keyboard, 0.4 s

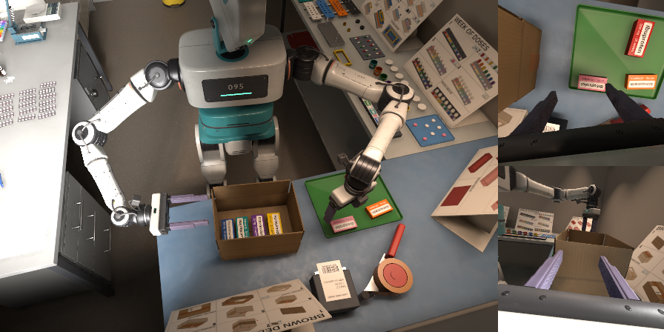R -156 924 428, 100 0 9, 9 1 -100, 76. L 288 945 429, 0 100 0, 87 0 50, 102. Base. Camera 1086, -1 84 54, 100 1 0

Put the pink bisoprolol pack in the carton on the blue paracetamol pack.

L> d33 f52 w1 e14
